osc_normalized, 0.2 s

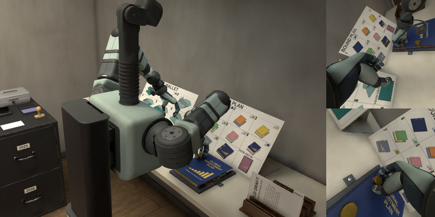R 504 101 49, -1 0 -100, 97 26 -1, 25, tips 10 19 104, 17 56 106, 3 58 105, -11 51 102. L 465 292 204, -11 -4 -99, -80 60 6, 36, tips 13 -15 104, 18 -64 105, 3 -63 105, -11 -64 102. Base. Camera -439 -806 843, 57 72 -39, 79 -61 3

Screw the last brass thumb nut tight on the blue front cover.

[-0.003, -0.008, 0.003, 0.000, 0.000, 0.000, 0.38, 0.008, 0.009, 0.001, 0.000, 0.011, -0.006, 0.000, 0.000, 0.000, 0.000, 0.027, 0.000, 0.000, 0.000, 0.000, 0.000, 0.000, 0.000, 0.10, 0.000, 0.000, 0.000, 0.000, 0.000, 0.000, 0.000, 0.000, 0.000, 0.000, 0.000, 0.000, 0.000, 0.000, 0.000]
